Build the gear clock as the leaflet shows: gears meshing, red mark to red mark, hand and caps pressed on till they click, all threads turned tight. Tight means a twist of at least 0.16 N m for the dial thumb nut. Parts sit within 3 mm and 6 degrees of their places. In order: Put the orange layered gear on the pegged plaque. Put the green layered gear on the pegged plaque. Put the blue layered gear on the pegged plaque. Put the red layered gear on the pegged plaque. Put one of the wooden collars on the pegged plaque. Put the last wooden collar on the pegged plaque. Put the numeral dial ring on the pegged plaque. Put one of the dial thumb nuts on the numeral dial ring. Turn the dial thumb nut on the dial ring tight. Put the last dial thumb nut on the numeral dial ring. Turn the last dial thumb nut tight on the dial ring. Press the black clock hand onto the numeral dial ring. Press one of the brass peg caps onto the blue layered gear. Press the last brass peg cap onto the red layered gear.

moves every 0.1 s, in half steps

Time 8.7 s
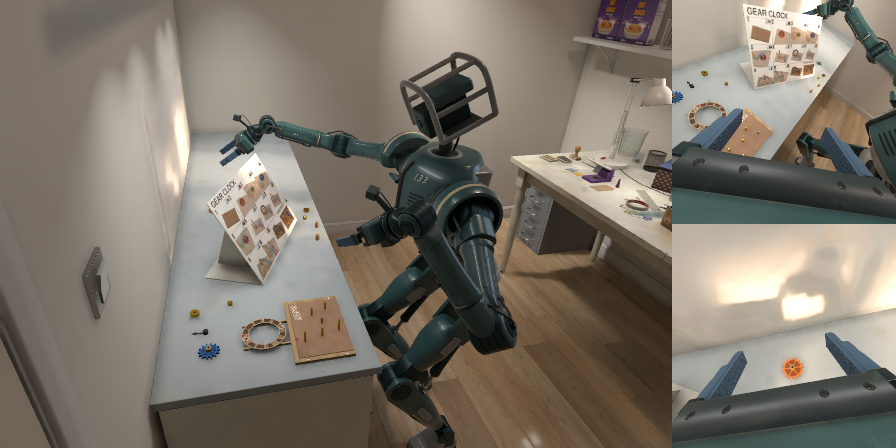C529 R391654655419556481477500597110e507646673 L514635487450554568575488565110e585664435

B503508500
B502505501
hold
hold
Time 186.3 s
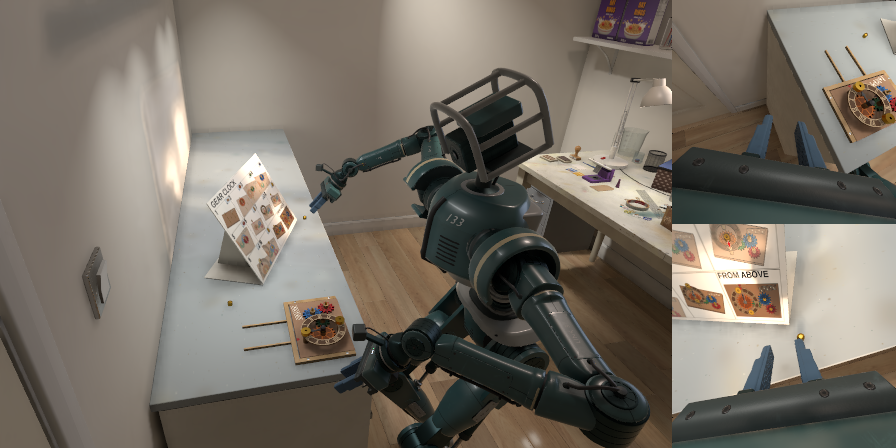C529 R477694632435575492488500599031e583625633 L504682414436574520530500595032e606643368

R505502531502504499500
R502500512
hold
hold
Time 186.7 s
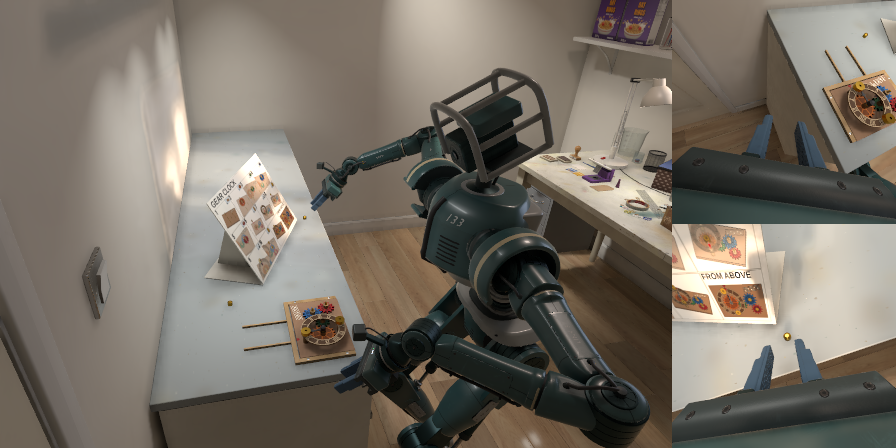C529 R478694637435576494489499599031e584625633 L504682414436574520530500595032e606643368

R489510501
R478520501
R466536500
R460546501
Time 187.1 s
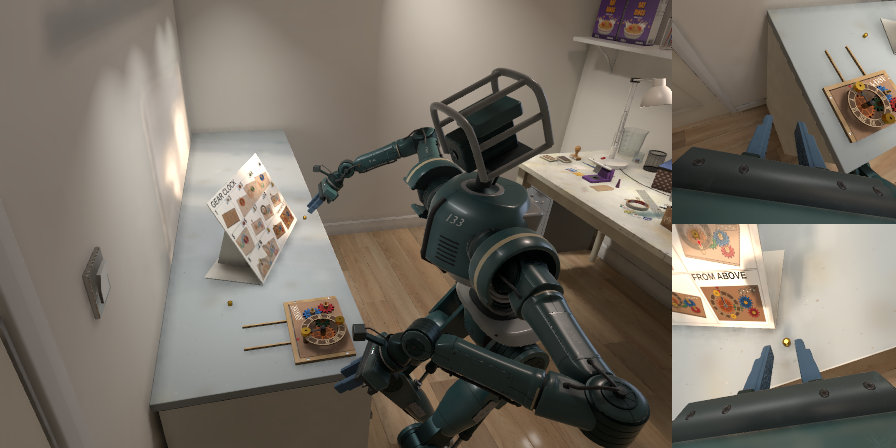C529 R473699637435576494489499599031e578627633 L504682414436574520530500595032e606643368

R466542500
R479530500
R491514500
hold
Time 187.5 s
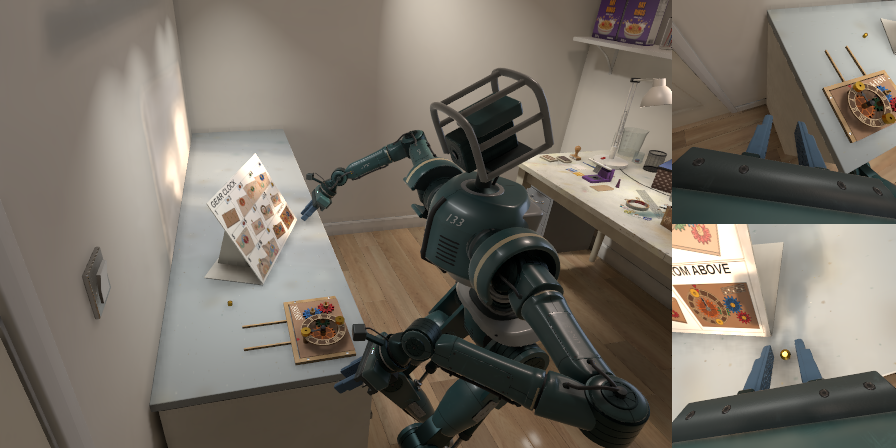C529 R468706637435576493489500599031e571630634 L504682414436574520530500595032e606643368

hold
hold
R500498500500500500469
hold
hold
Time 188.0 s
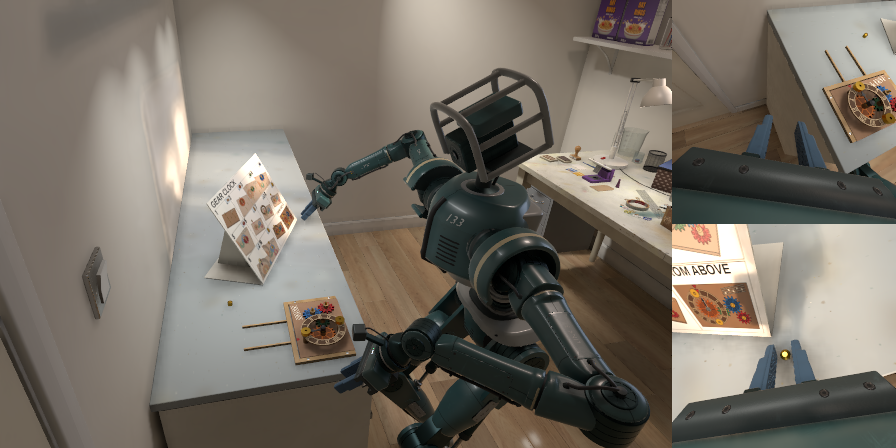C529 R468705637435576494489499599017e571630634 L504682414436574520530500595032e606643368

hold
hold
hold
R500494500
R500480500
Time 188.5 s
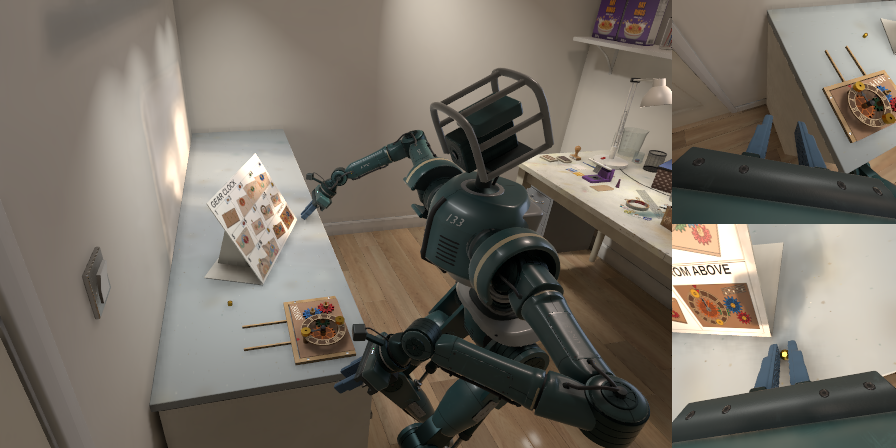C529 R468705637435576494490499599013e571629634 L504682414436574520530500595032e606643368

R500460496
R501438488500498500500e527496499
R504436469500494500500
R505456438498488501500
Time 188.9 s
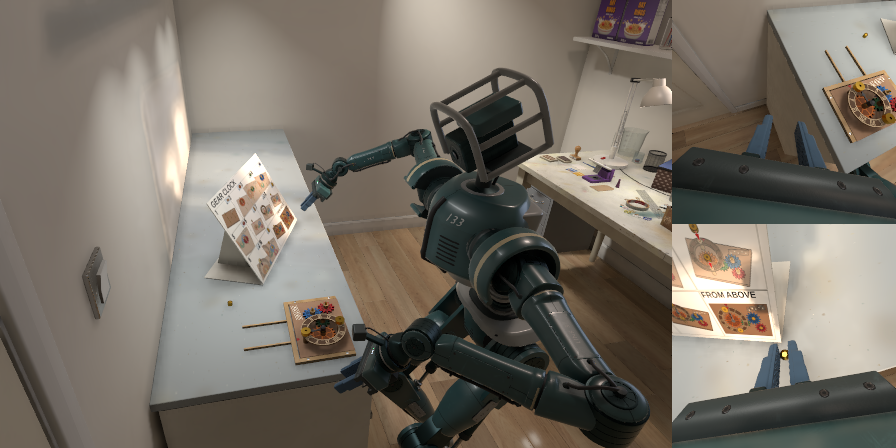C529 R469693633435576492487499599013e576628634 L504682414436574520530500595032e606643368

R507478415499486498500
R509492402500482500500
R511498397500480500500
R510498395498482501500
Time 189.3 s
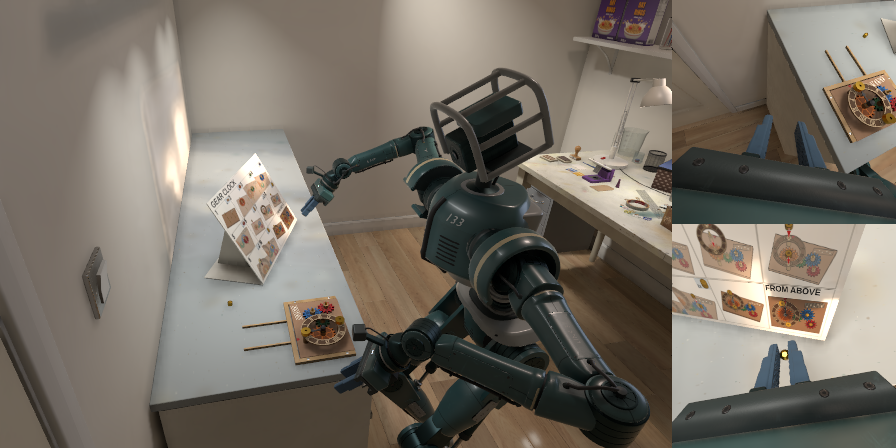C529 R471690613437576484475499597013e577626633 L504682414436574520530500595032e606643368

R509500393498482501500e485508501
R510500395500480500500
R511498394499480498500
R511500394499480498500
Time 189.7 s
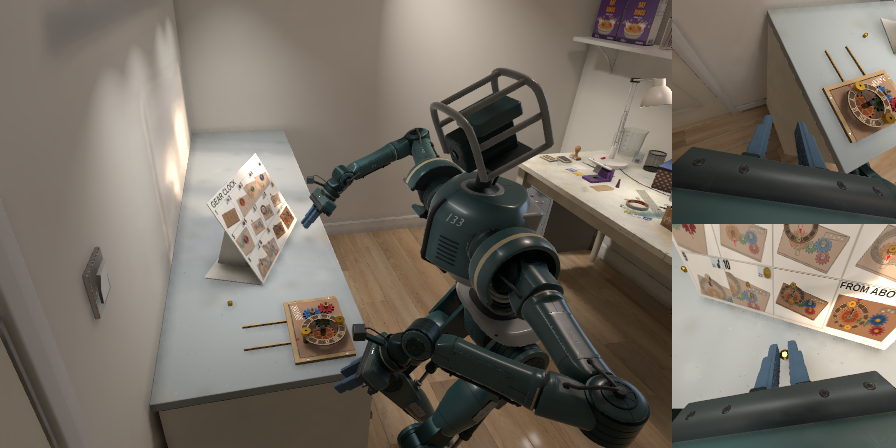C529 R473690589440576475461499592013e572627634 L504682414436574520530500595032e606643368

R510500395500480500500
R511500397500482500500
R512500396500482500500
R511498394498480501500
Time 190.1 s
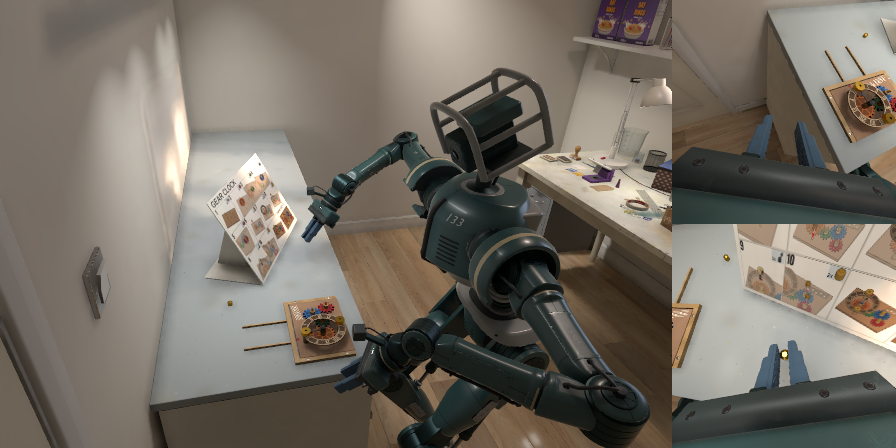C529 R476690566444576467448499586013e561631633 L504682414436574520530500595032e606643368

R511498397498480501500
R511500397500480500500
R512500396500480500500
R512500396499482498500
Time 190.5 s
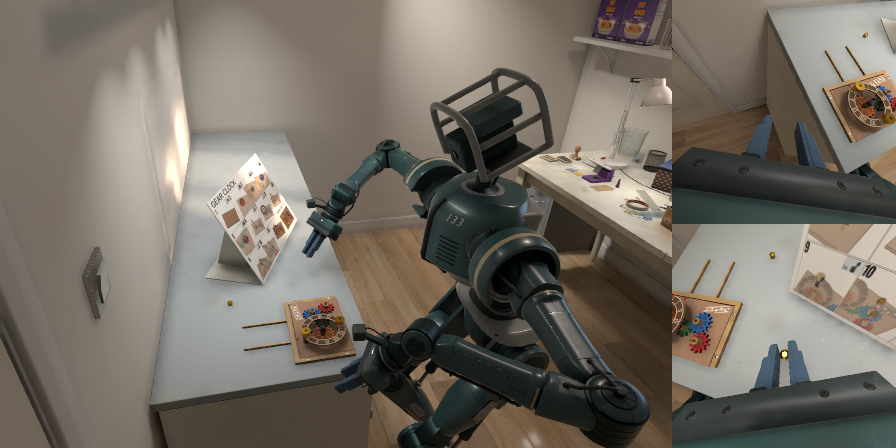C529 R479690542449576458436499577013e545638629 L504682414436574520530500595032e606643368

R512498396500482500500
R511498397500480500500e415528450
R511498397500480500500e415522443
R511498397500482500500e418524435
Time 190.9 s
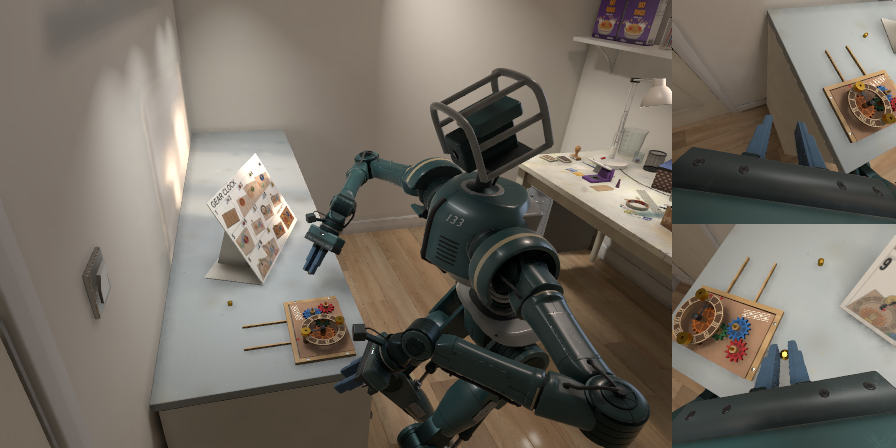C529 R481689519456576452425500566013e526645618 L504682414436574520530501595032e606643368

R513500398500482500500e424524430
R513500398498480501500
R510504408498484501500
R509510427500488500500
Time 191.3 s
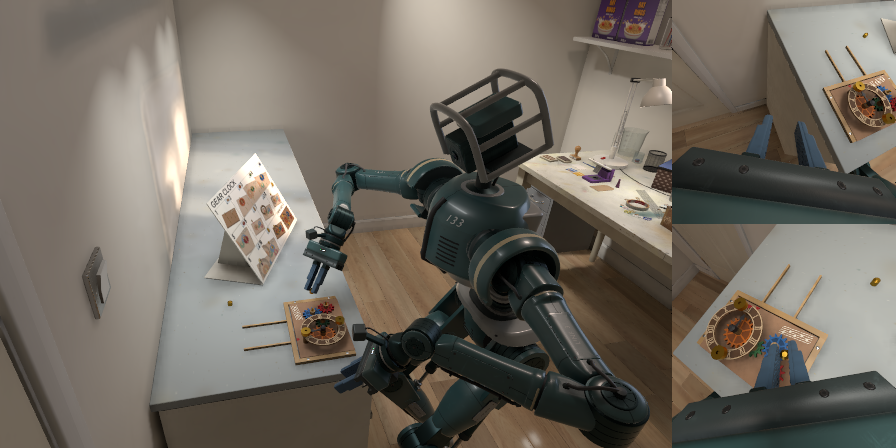C529 R484690497463576446417500556013e511650602 L504682414436574520530501595032e606643368

R507518453500490500500
R503526480
R501524497
R500512500
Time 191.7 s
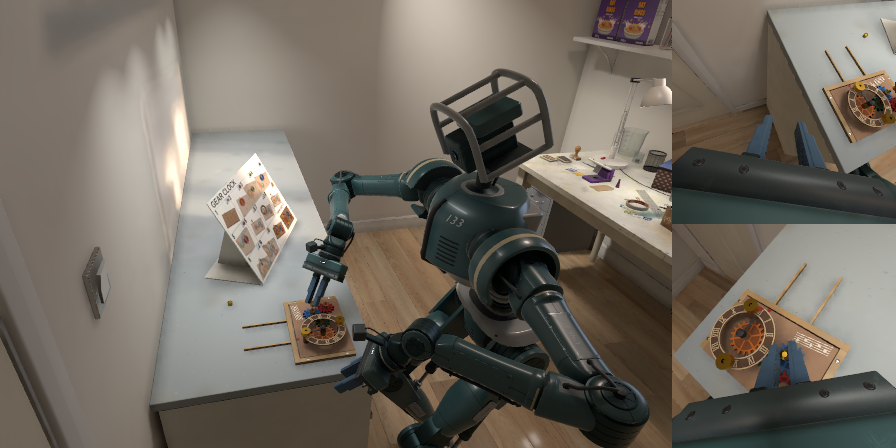C529 R485695491466576444415500552013e508654597 L504682414436574520530500595032e606643368

hold
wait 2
R500500500
R500504500
R500508500
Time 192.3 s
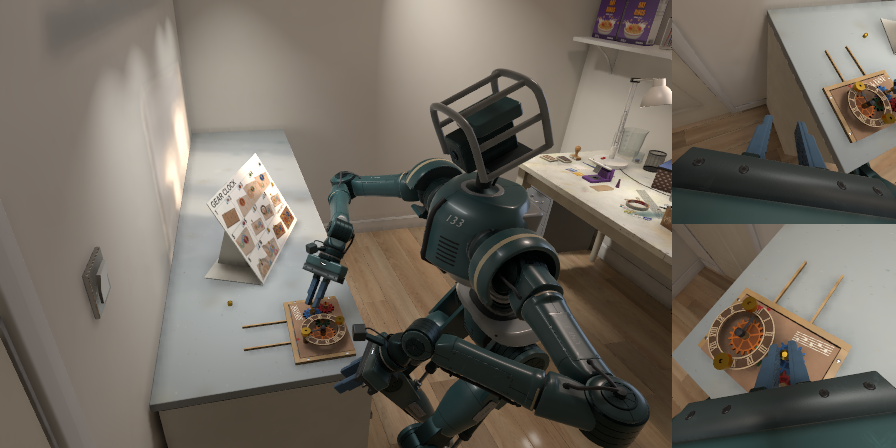C529 R485696491466576444415500552013e509654597 L504682414436574520530500595032e606643368

R500510500
R500510500
R500512500
R500512500
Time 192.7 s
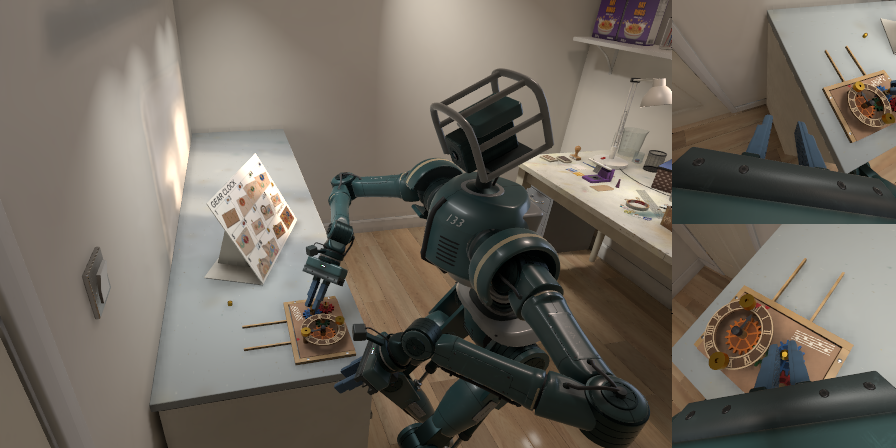C529 R485698491466576444415500552013e509655597 L504682414436574520530500595032e606643368

hold
R500504500
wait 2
R500510500
R500514500e498498496
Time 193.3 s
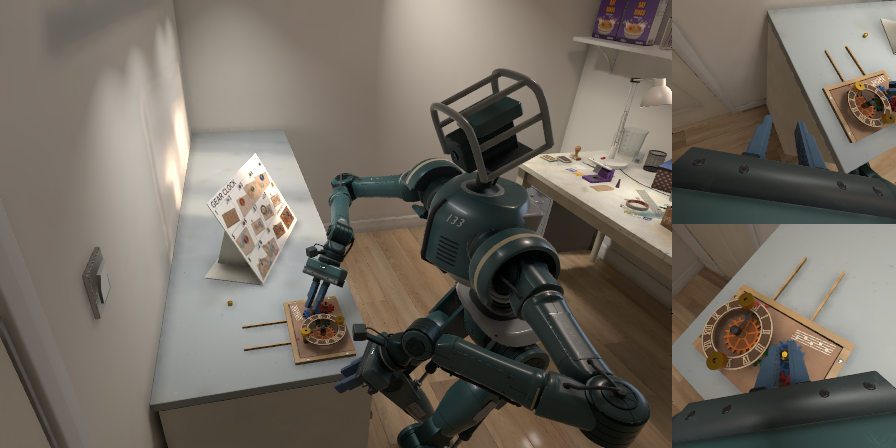C529 R485698491465575444415500552013e509656597 L504682414436574520530501595032e606643368

R500520500
R500524500
R500526500
R502522499
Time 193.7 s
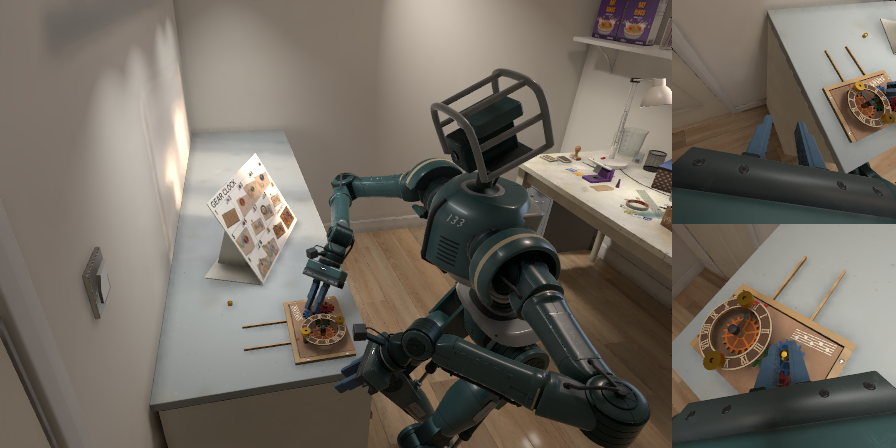C529 R485699491465574443415499552013e509656597 L505682414436574520530501595032e606643368

hold
hold
R502512499
R502504499
R502500499
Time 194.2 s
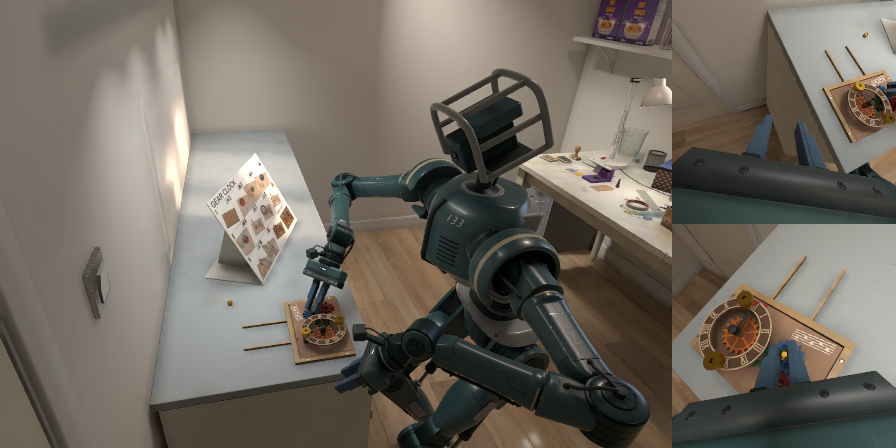C529 R485699491465575444415500552013e509656597 L504682414436574520530500595032e606643368

R502498499
hold
hold
R500496500500500500518
hold
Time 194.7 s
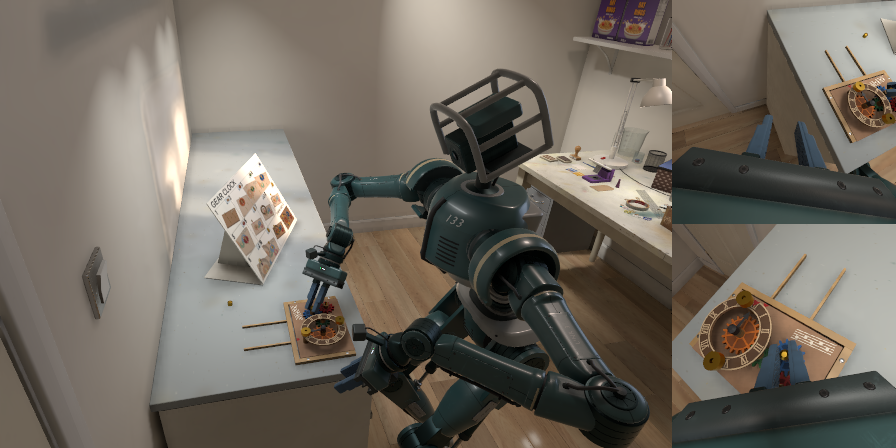C529 R485699491465576444415500552014e509656596 L504682414436574520530500595032e606643368

hold
hold
hold
hold
R502494504
